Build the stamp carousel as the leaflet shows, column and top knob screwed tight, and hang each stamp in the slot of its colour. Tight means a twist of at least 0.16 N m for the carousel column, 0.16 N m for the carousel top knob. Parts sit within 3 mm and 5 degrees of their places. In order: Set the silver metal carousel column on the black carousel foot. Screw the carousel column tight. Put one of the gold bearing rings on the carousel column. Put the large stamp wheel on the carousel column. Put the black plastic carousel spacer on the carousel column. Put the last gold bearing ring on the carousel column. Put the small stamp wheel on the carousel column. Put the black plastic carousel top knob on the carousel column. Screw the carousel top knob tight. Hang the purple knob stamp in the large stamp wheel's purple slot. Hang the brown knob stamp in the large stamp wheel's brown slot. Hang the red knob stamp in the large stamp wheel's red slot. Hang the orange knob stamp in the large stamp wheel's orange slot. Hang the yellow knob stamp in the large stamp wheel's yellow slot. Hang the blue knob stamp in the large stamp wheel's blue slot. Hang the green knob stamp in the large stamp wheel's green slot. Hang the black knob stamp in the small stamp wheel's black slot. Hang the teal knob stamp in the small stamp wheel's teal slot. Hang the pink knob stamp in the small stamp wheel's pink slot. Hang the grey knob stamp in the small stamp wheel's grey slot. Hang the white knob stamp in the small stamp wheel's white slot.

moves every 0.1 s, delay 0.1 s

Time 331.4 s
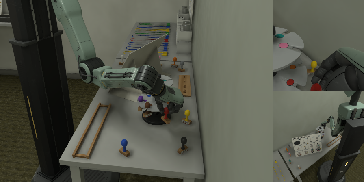C528 R529651493492594533597500526016t520537649i531573650m508572650r487552567e448619521

R496501514
R497501512
R497501511
R498500509
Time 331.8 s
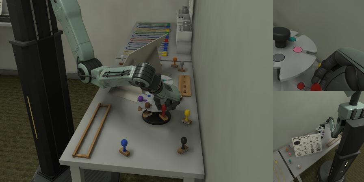C528 R527651499491594533596500527016t520537649i531573650m508572650r487552567e445621526

R498500506501502501500
R493501502501508501500
R488501499500516500500
R482500499500522500500
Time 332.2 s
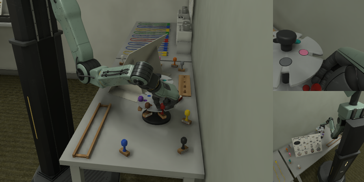C528 R525652502492594534598500521016t520537649i531573650m508572650r487552567e442623529

R479500500500526500500
R478500503500529500500
R478500505500530500500
R479501508500529500500
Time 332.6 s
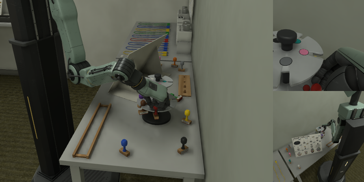C528 R517652502506594534598500483016t520537649i531573650m508572650r487552567e428629541

R481501509500528501500
R484500510500524501500t500509497m500497499
R488500509499519500500
R494502505499511500500
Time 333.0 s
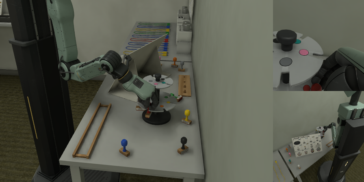C528 R509651505519594529583501444016t520537649i531573650m508572650r487552567e414632557

R499503502
hold
hold
hold
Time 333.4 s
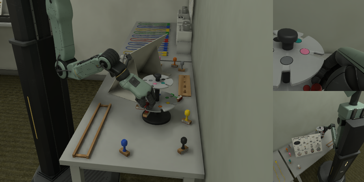C528 R508652506522594526577500436016t519537648i531573650m508572650r487552567e410632560

hold
Rt500505499i500497499m500498499
Rt501500500i500499500m500499500
Rt500499500i500501500m500501500
hold
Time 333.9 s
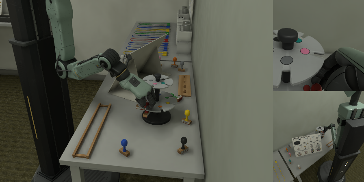C528 R508652506522594526577500436017t519536648i531573650m508573650r487552567e410632560

Rt500499500i500502500m500502500
Rm500502500
Rt500495500i500505500m500507500r500500501
Rt500492500i500510500m500513500r500498506
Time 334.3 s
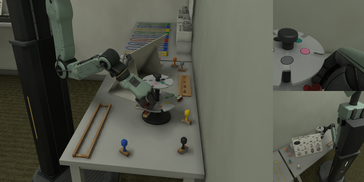C528 R508652506522594526577500436020t519534648i531575650m508574649r487552567e410632560

Rt500489500i500512500m500518500
Rt500489500i500512500m500519500r500499506
Rt500491500i500509499m500517499r500499506
Rt500495501i500505500m500511500r500499506
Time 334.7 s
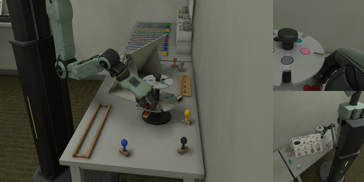C528 R508652506522594526577500436047t519524648i531587650m508592649r487550573e410632560

Rt500499500m500502500
Ri500501500m500494501r500499502
Rm500492501
Rm500493501
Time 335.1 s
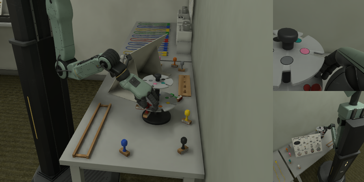C528 R508652506522594526577500436057t519519649i531592650m508599649r487549579e410632560

R499498499
R497493497m501497500
R496485494
R495478490500500499500m500500499
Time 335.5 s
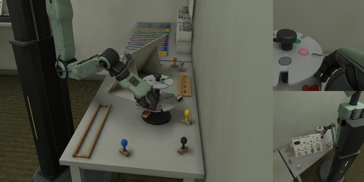C528 R507651506522594526577500436053t519520648i531593650m508592650r487548579e410632560

R499468486498499495500m500501500
R508456484495497490500
R515449485493497486500
R521446485492497484500
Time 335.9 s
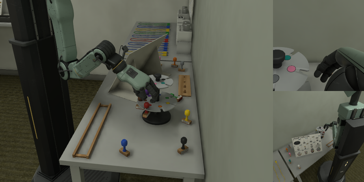C528 R507639501527593524578494437053t519520648i531593650m508592650r487548579e415632556

R525448493493497483500
R528452507494498484500
R526466522495500489500
R521484536497502496500
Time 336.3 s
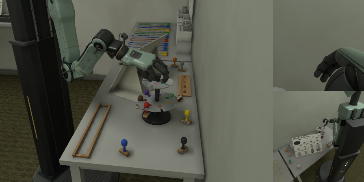C528 R520613497550585516575466443054t519520648i531593650m509593650r487548579e420631550

R517497543499503500500
R514502543500503501500
R513503542500503502500
R513504541500502502500
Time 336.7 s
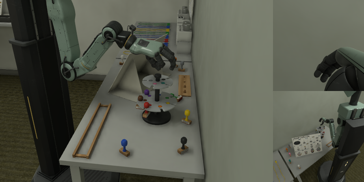C528 R528610514552585511572463441054t519520648i531593650m509593650r487548579e418632554

R512504541500502502500
R512504541501503503500
R513503540501503503500
R513504541500502503500
